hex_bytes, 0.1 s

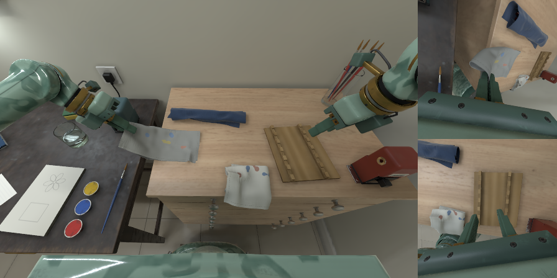R 284 302 243, -10 97 24, 94 1 34, 40. L -239 373 296, 57 82 0, 82 -57 0, 3. Base. Head 0 55. Camera 1282, 0 82 57, 100 0 0

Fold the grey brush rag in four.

800800800800800800A1E7FC81D7C68A17FB80AF87800800800800800
